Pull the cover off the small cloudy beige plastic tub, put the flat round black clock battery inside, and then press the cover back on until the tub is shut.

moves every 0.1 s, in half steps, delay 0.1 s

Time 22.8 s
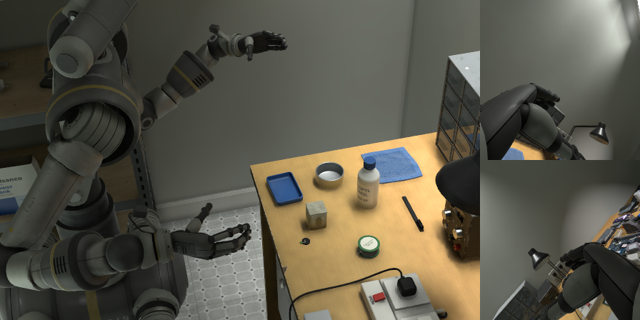C541 R478743494568500574574497432081t513490603i518589604m503590605r489590602l476588586e361775498 L500758666530488405411533468081t513510603i518411604m503411605r489410602l476412586e408805661

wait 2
Li501500500r500509501l500502501
Lm501500500r500536496l502520506
Li502500500m502500500r502553473l505545497
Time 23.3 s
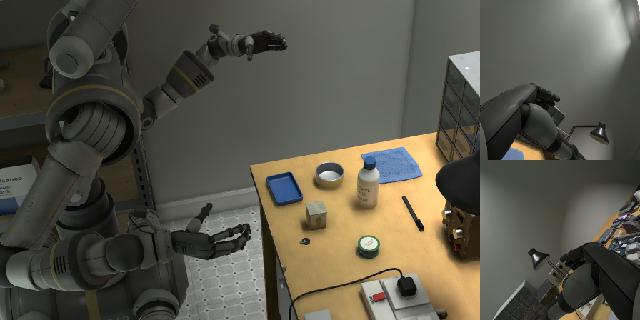C541 R478743493568500574574497432081t513490603i518589604m503590605r489590602l476588586e361775498 L500758666530488405411533468081t513510603i518411604m503411605r489412602l476413586e408805661

Lr502543457l506551473
Lr502519463l503531461
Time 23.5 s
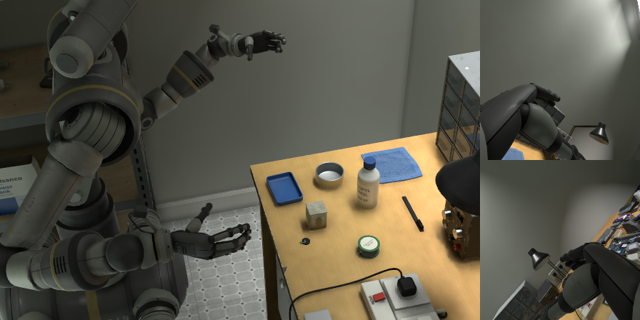C541 R478743493568500574574497432081t513490603i518589604m503590605r489590602l476588586e361775498 L500758666530488405411533468081t513510603i519411604m504411605r489448596l479436591e408805661

Ll501509472
Ll501500489
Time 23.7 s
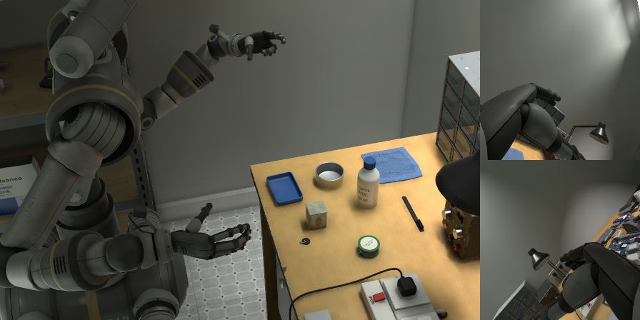C541 R478743493568500574574497432081t513490603i518589604m503590605r489590602l476588586e361775498 L500758666530488405411533468081t513510603i520411604m505411605r491467564l482468564e408805661

Li500501501r500499496l501500495
R502498500508498498500t500503501i500497501m500496500r500496500l500497501 L502502494502500502500t500497501i500506501m500504500
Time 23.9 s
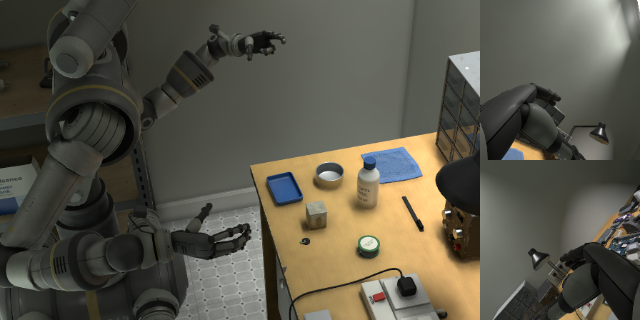C541 R478743493568500574574497432081t513490603i518589604m503590605r489590602l476588586e361775498 L500758666530488405411533468081t513511603i520411604m505411605r491467559l482468554e408805661

R508494502518496496500t500507501i500493501m500493500r500493500l500495503 L504504486506500502500t500493501i500510501m500507500e490498512
R514490504534494496500t500510501i500490501m500490500r500490500l500493504 L508506472512498506500t500490501i500510500m500510500e482496526
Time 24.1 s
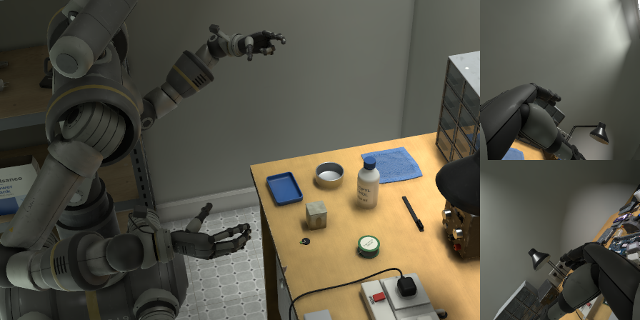C541 R478743494567498574574498433081t513490603i518588604m503589605r489589602l476587586e362775498 L501758665530489405411533468081t513510603i520414605m505411605r491466556l482468551e407805661

R520484506548490494500t500506500i500495500m500495500r500495500 L512510458520498510500t500489500i500507499m500510500e482496528
R526480504562486492500t500504500i500496500m500495500r500496500l500499501 L516516446528498514500t500496500i500500499m500505500e490494528
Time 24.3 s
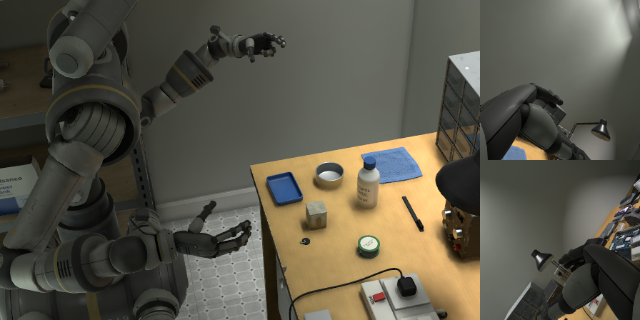C541 R479742494566489575575505434073t513497605i518581606m503583605r490583602l476583588e363777498 L502758662530492405411532469071t513504605i520422606m505418605r491466556l482468550e406804663

R486502506478504502500t500504500i500498500m500499500l500498501 L494498512496500498500t500496500i500501500m500504500
Rt500505501i500497500m500498500r500498500 Lt500495500i500503500r500500499l500500499
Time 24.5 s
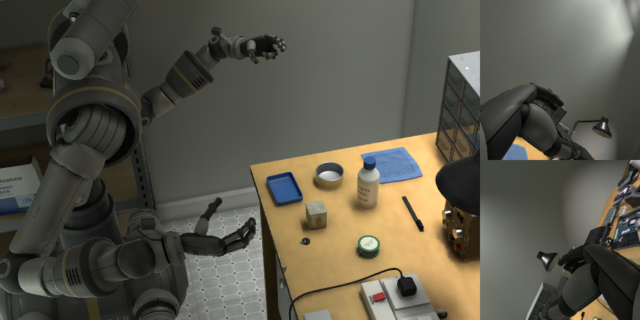C541 R482739494561470573579517441068t513499604i518579605m503580605r490580602l476581590e367779497 L502758661530493405410532469062t513498604i520424605m505423605r491466556l482468550e406804663

Rt500505500m500498500 Lm500502500r500500497l500500498
Ri500498500 Lt500496500i500503500m500502500
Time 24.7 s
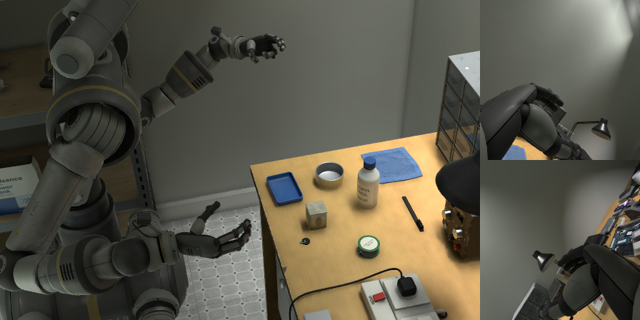C541 R479742494565488575576505435064t513502605i518577606m503579605r490579602l476579590e364777498 L502758661530492405411532469059t513497605i520425606m505424605r491466556l482468550e406804663

Rt500502500m500498500 Lt500496500m500503500r500500498l500500498
R500494504506500498500t500496500i500501500m500501500 L500500500t500502500i500498500m501500500r500500502l500500501
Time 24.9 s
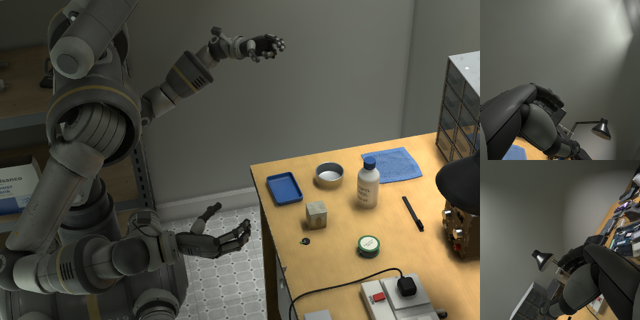C541 R480742494565489575576505435059t513505605i518576605m503577605r490578602l476579590e364777498 L502758661530492405411532469055t513494604i520427605m505425605r492466554l482468549e405804663

R506492506518496498500i500502500m500501500 L504504494500502502500m500499500r500500502e498498508
R512488506532492496500 L510508482500502506500e494496516
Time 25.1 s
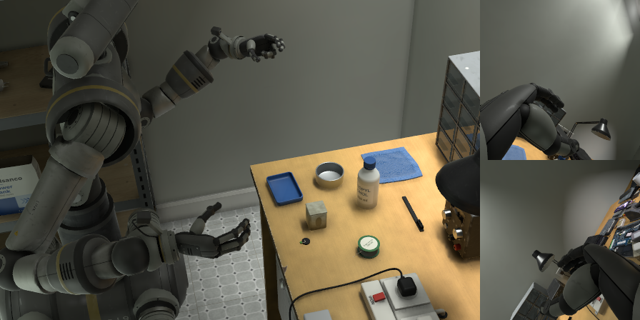C541 R480742494565487574575506435060t513505605i518576606m503577605r490578602l476579590e364777498 L502758661530492405411532469053t513492605i520427606m505427605r492466553l482467548e406804663

R518484504544490494500 L518512472502504510500t500502500r500500501e494494520
R494496508496500500500 L496500510498500500500
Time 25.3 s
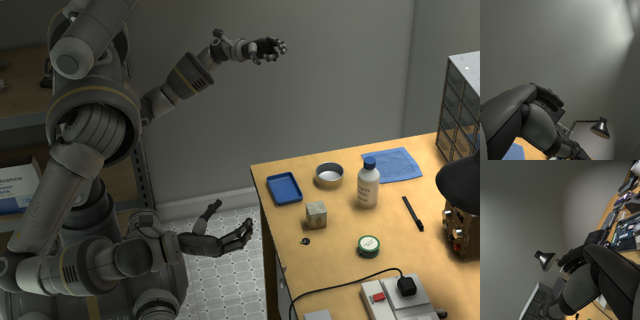C541 R481741493563478574577513438064t513502605i518577606m503578605r490578602l476579590e366779498 L503760658529492405410530470057t513495605i520425606m505425605r492466555l482468550e405805663

L498504508498500500500
hold
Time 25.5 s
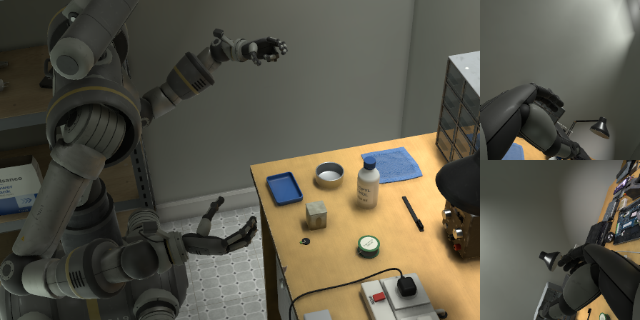C541 R482740493562474574578515439064t513501605i518578606m503578605r490578602l476579590e367779498 L503759658529491405410530470058t513496605i520425605m505425605r492466555l482468550e405804663

hold
hold
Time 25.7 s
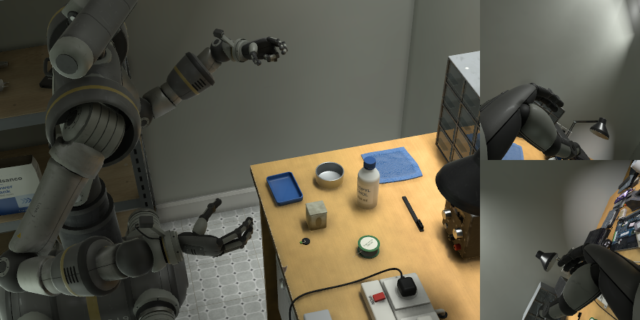C541 R481741494563479575577512438064t513501605i518578606m503578605r490578602l476579590e366779498 L503759658529491405410531469058t513496605i520425605m505425605r492466555l482468550e405804663

R498496506 L498500504
Le506502490
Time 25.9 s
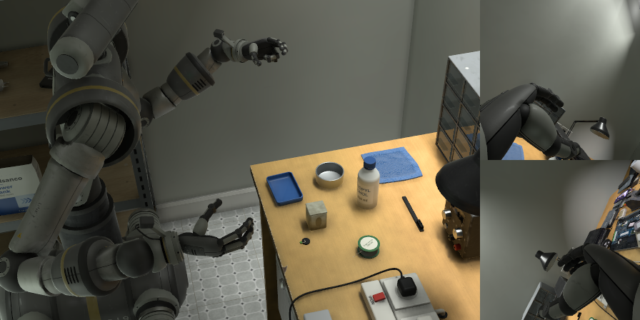C541 R481741494563479575577512438064t513501605i518578606m503578605r490578602l476579590e366779498 L503759658529491405410530469058t513496605i520425605m505425605r492466555l482468550e405804663

Le510502482
Le512502478
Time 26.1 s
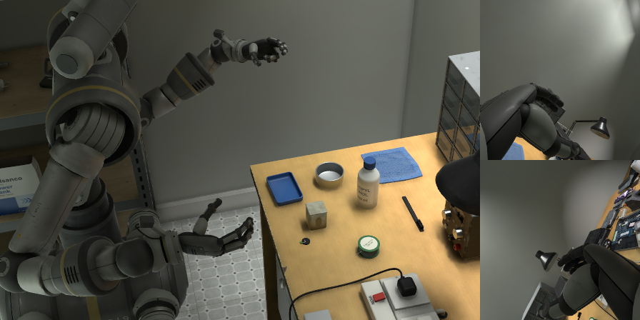C541 R481741494563479575577512438064t513501605i518578606m503578605r490578602l476579590e366779498 L503760659529491405410530469058t513496605i520425605m505425605r492466555l482468550e406805662

hold
hold
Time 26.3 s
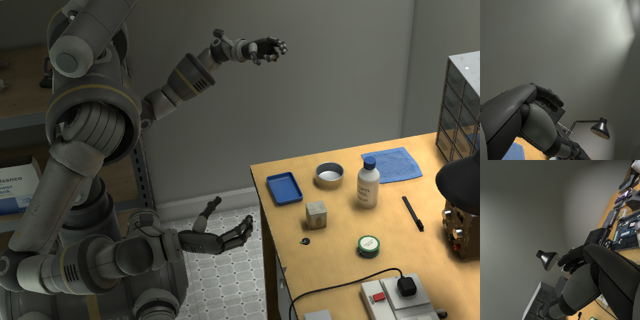C541 R481740494563479575577511438064t513501605i518578606m503578605r490578602l476579590e366779498 L503759659529491405410530469058t513496605i520425605m505425605r492466555l482468550e407805660

hold
hold
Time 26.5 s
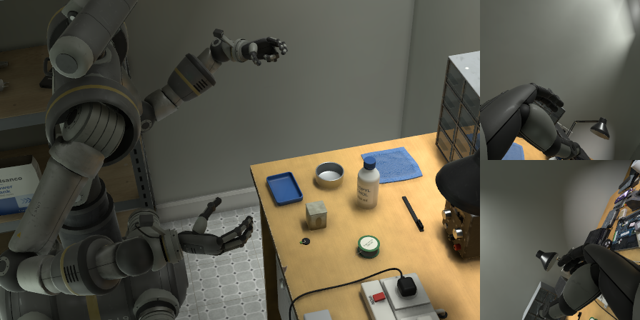C541 R481740494563479575577511438064t513501605i518578606m503578605r490578602l476579590e366779498 L503759659529491405410530469058t513496605i520425605m505425605r492466555l482468550e407805660

R504498498512498498500 L504502492500500502500
R510492500526494496500 L510506482500502504500e496498510
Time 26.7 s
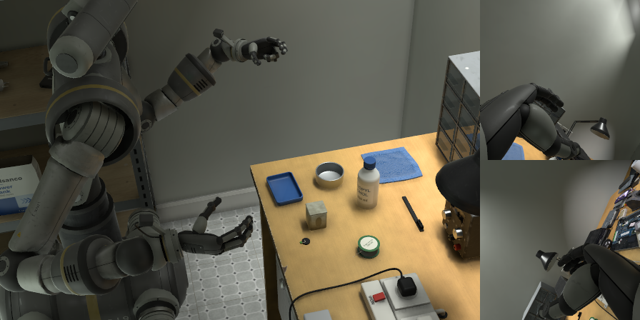C541 R481740494563479575577511438064t513501605i518578606m503578605r490578602l476579590e366779498 L503759659529491405410530469058t513496605i520425605m505425605r492466555l482468550e407805660

R518488500540490496500 L518512468500504508500e492496522
R524484500552486496500 L526516456500506512500e494494530
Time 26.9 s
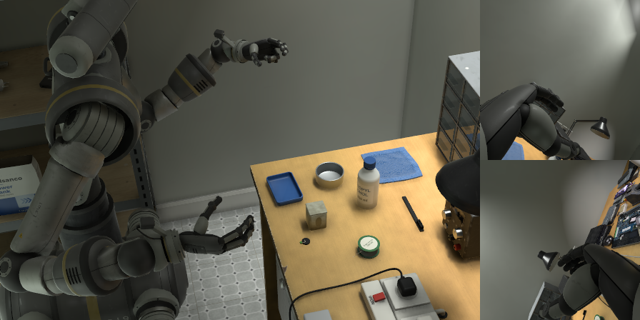C541 R481739494561472574579516440064t513501605i518578606m503578605r490578602l476579590e367780498 L504760657529491405409529470058t513496605i520425605m505425605r492466555l482468550e407805660

R530482496568482494500 L534522440502508516500e504492530
R536482496580478495500 L543526428508510520500
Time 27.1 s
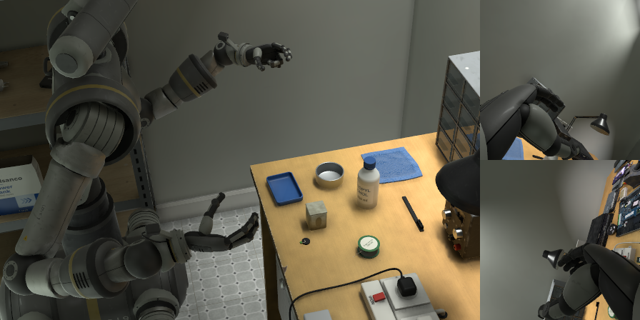C541 R484737494557457570582525448064t513501605i518578606m503578605r490578602l476579590e370782497 L507762652527492404407525472058t513496605i520425605m505425605r492466555l482468550e406804663

R496500512488502502500 L500504508498500500500
hold
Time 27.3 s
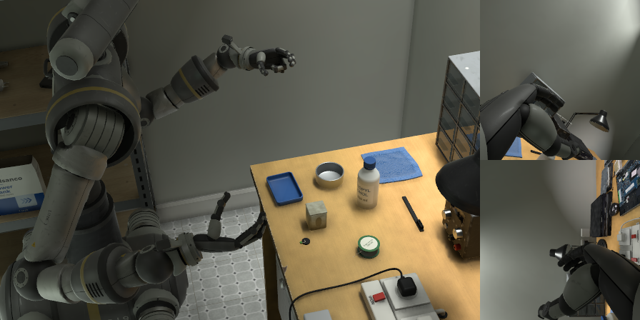C541 R487735492551437559586536464064t513501605i518578606m503578605r490578602l476579590e375785498 L508762649526493404407524473058t513496605i520425605m505425605r492466555l482468550e407804664

hold
R500500502
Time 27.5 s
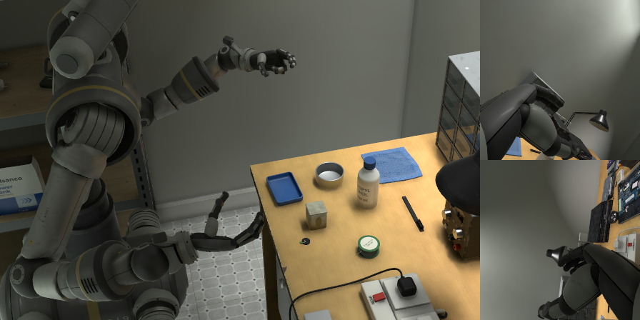C541 R485737494555451567583529453064t513501605i518578606m503578605r490578602l476579590e372783498 L508762649526492404407523473058t513496605i520425605m505425605r492466555l482468550e407804663

hold
hold
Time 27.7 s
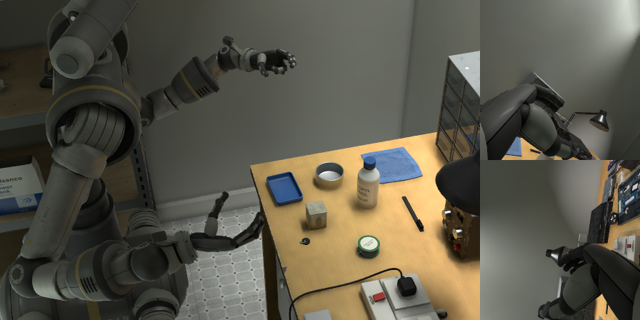C541 R485737494555451567583529453064t513501605i518578606m503578605r490578602l476579590e372783498 L508763649526492404406523473058t513496605i520425605m505425605r492466555l482468550e407804663

L500500500
L508496490502504502500
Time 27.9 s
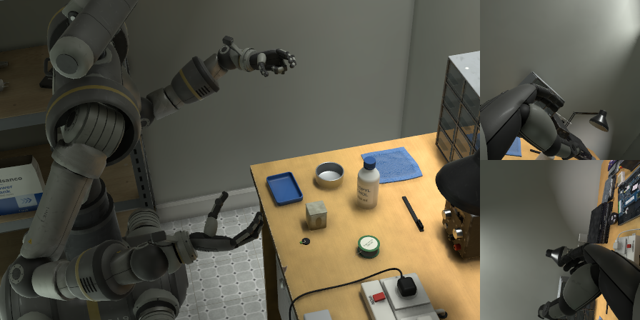C541 R485737494555451567583529453064t513501605i518578606m503578605r490578602l476579590e372783498 L508763649526492404406523473058t513496605i520425605m505425605r492466555l482468550e407804663

L518490472502508504500e522492514
L530484454506510506500e532486522
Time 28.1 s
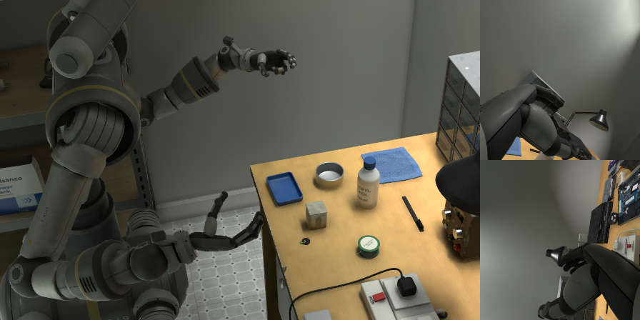C541 R485737494555451567583529453064t513501605i518578606m503578605r490578602l476579590e372783498 L509763648525492403406522474058t513496605i520425605m505425605r492466555l482468550e408804663

R502498504 L538482440508512508500e542480528
L500506506498500500500
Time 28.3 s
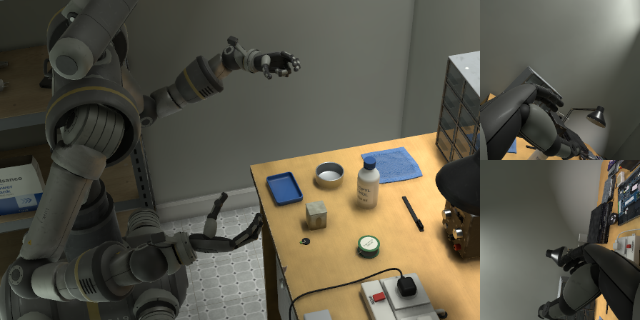C541 R485737493555451567583529453064t513501605i518578606m503578605r490578602l476579590e372783498 L511761644522494403405521477058t513496605i520425605m505425605r492466555l482468550e410803665

L500506504
hold
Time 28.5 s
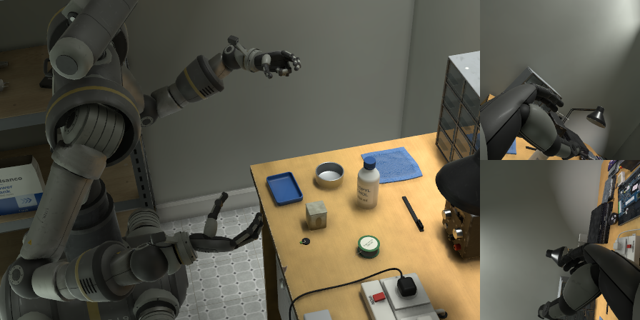C541 R485737493555451567583529453064t513501605i518578606m503578605r490578602l476579590e372783497 L511761644522493403405521477058t513496605i520425605m505425605r492466555l482468550e410803664

R498500502
hold
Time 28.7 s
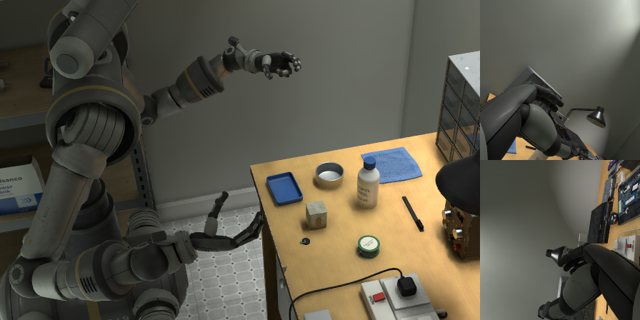C541 R485737494555451567583529453064t513501605i518578606m503578605r490578602l476579590e372783497 L511762644522493403405521477058t513496605i520425605m505425605r492466555l482468550e410803664

L504500500
L528500488502500502500e524492506
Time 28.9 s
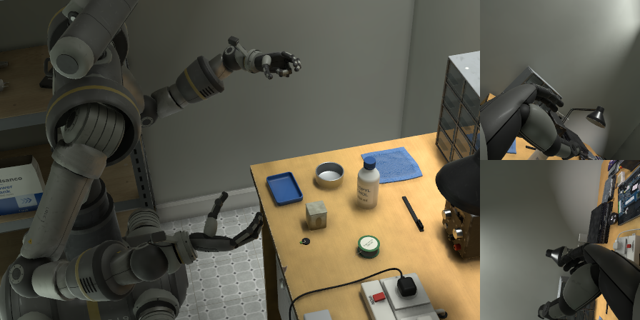C541 R485737494555451567583529453064t513501605i518578606m503578605r490578602l476579590e372783498 L511762644522493403405521477058t513496605i520425605m505425605r492466555l482468550e410803664

L558500470504500502500e542482516
L568504454510500502500e550480514
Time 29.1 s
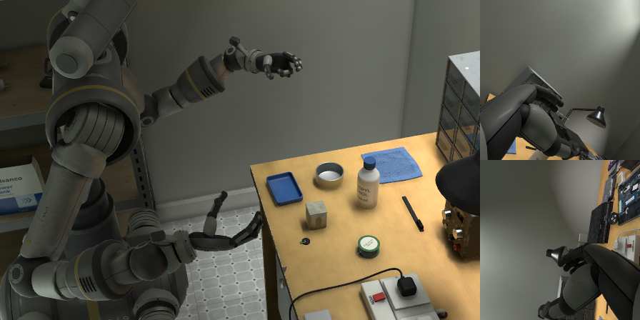C541 R485737494555451568583529453064t513501605i518578606m503578605r490578602l476579590e372783498 L513762643522493403405521477058t513496605i520425605m505425605r492466555l482468550e412803664

L562512444514498506500
L550518436522498508500
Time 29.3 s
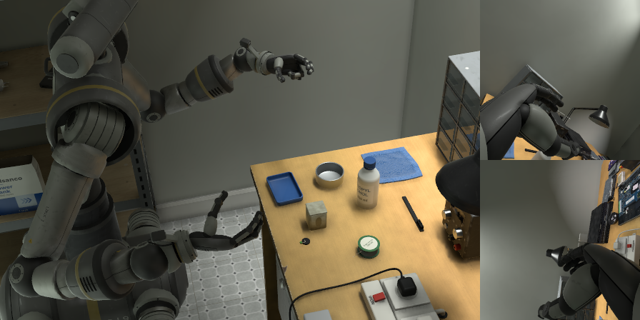C541 R485737494555451568583529453064t513501605i518578606m503578605r490578602l476579590e372783498 L521762638522497403405521478058t513496605i520425605m505425605r492466555l482468550e417800666

L540524430530498510500
L531534426536496514500
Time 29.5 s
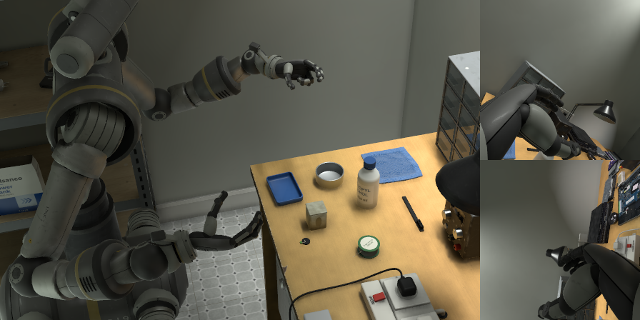C541 R485737494555451567583529453064t513501605i518578606m503578605r490578602l476579590e372783498 L526764632523504403404520479058t513496605i520425605m505425605r492466555l482468550e422799666

L522534430538496514500
L510522454526498508500
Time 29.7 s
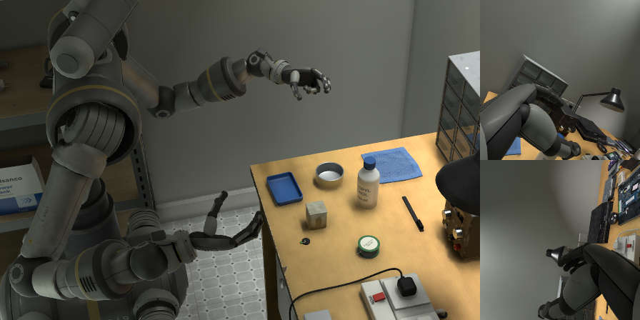C541 R485737494555451568583529453064t513501605i518578606m503578605r490578602l476579590e372783498 L530768624523518404404518480058t513496605i520425605m505425605r492466555l482468550e425797666

hold
L500502500
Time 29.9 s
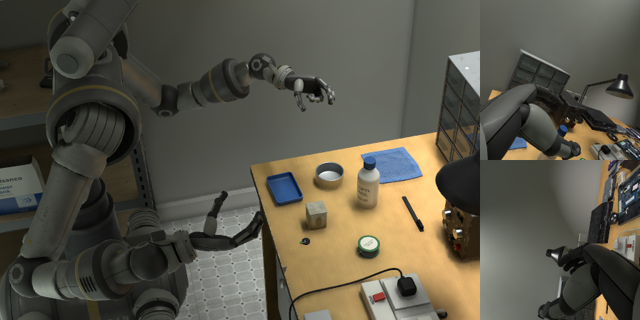C541 R485737494555451567583529453064t513501605i518578606m503578605r490578602l476579590e372783498 L531771618523529407403517481058t513496605i520425605m505425605r492466555l482468550e428796665

hold
R502500500502500500500 L500500500
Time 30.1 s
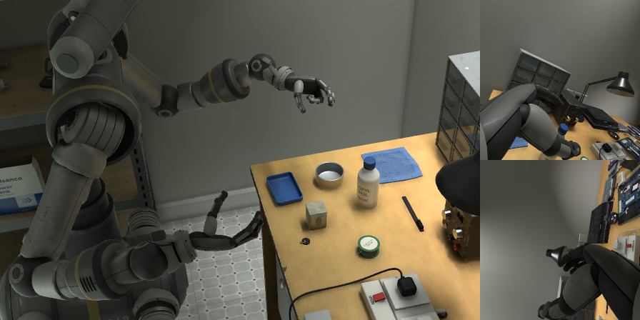C541 R485737494555451568583529453064t513501605i518578606m503578605r490578602l476579590e372783498 L531771618523530407403516481058t513496605i520425605m505425605r492466555l482468550e428796665

R506496500512496500500 L500504494504500502500
R510494500524492498500 L502510486510498504500
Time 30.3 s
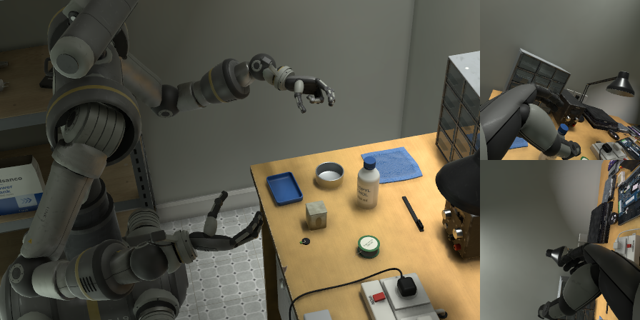C541 R485737494555451567583529453064t513501605i518578606m503578605r490578602l476579590e372783498 L531771618523530407403516481058t513496605i520425605m505425605r492466555l482468550e428796665

R518492496540488498500 L502516474516498506500e510494502
R524490494552486498500 L502524462522498508500e514488510
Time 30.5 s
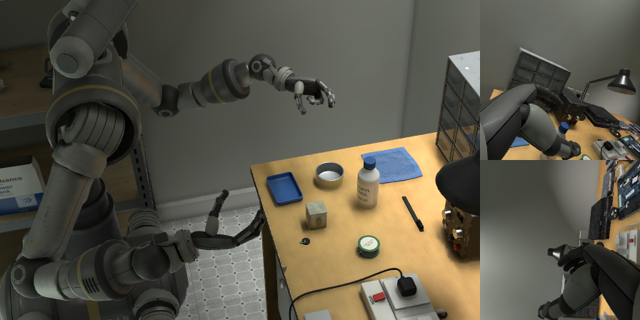C541 R486736494553445565585533458064t513501605i518578606m503578605r490578602l476579590e374784497 L531772617523533408403516481058t513496605i520425605m505425605r492466555l482468550e428796665

R532488494566480498500 L500532454530498512500
R540490490578474499500 L498540444538498514500e526486496
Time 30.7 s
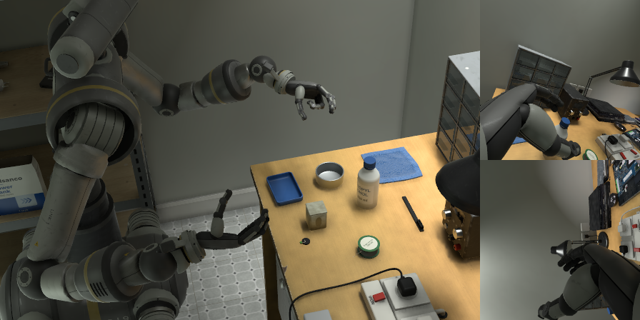C541 R488734493550434556587539469064t513501605i518578606m503578605r490578602l476579590e377786497 L531775613523541411403514482058t513496605i520425605m505425605r492466555l482468550e429795666

R546496488584472503500 L496548436544498516500e534480496
R548500488584470505500 L494556434548496516500e542472498
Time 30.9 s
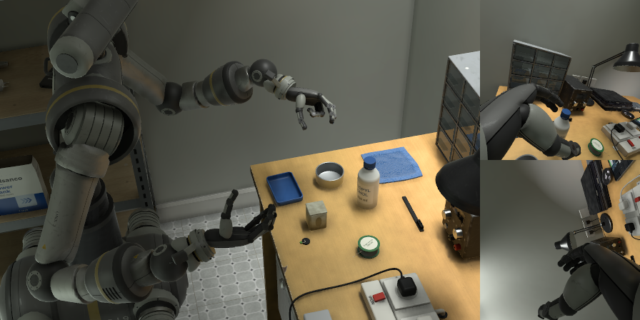C541 R492733492544420539589544489064t513501605i518578606m503578605r490578602l476579590e382788498 L531780608521553418402512483058t513496605i520425605m505425605r492466555l482468550e432794665

R550504490584468507500 L490562434550496518500e548468494
R554512490582468509500 L488566440550496518500e548470482
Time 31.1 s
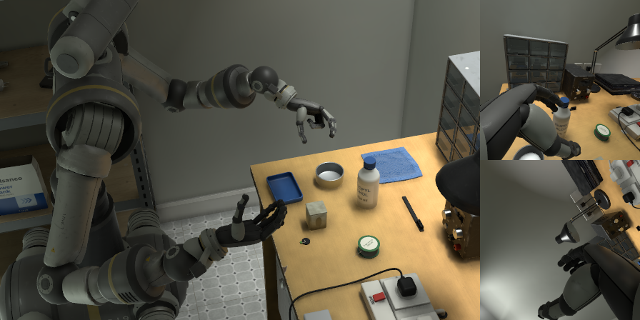C541 R497732490542411518588545513064t513501605i518578606m503578605r490578602l476579590e387790497 L530786601518568429402509483058t513496605i520425605m505425605r492466555l482468550e436791665

R558518496580466511500 L486562446546498516500e538480466
R560522500580466511500 L486558454540498514500e528488456
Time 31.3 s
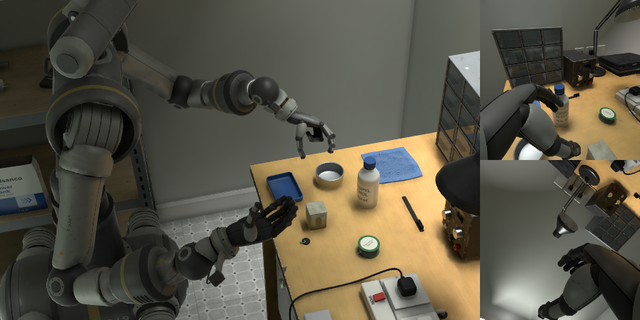C541 R503733488544410495584540537064t513501605i518578606m503578605r490578602l476579590e392791497 L529794595514581443402505483058t513496605i520425605m505425605r492466555l482468550e441788663

R562526504580466515500 L486550462532498512500e522492458
R566532508580466517500 L490542472526498510500
